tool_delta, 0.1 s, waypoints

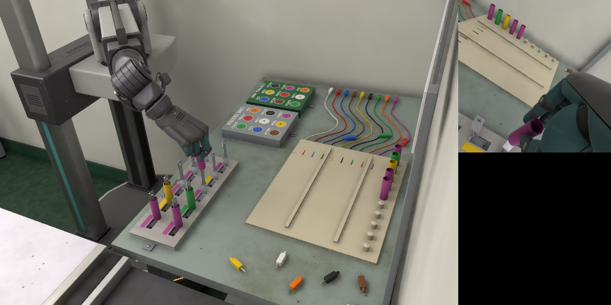R -115 578 829, 8 99 14, 89 -1 -45, 11, tips 14 33 122, 23 61 122, 6 58 123, -8 29 64, -17 31 56. Base. Camera 1517, -4 57 82, 100 7 0

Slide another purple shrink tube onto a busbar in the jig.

R501501510500492500489t501512496i499495499m500495498r500500499l501500502 B499500500
